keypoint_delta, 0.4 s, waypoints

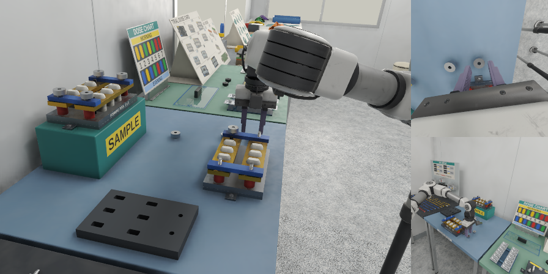R 148 386 861, 0 100 0, 99 0 -13, 38. Base. Camera 429, 2 44 90, 100 -4 0

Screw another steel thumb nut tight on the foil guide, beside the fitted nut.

R500525500537500495462501505 B500500500
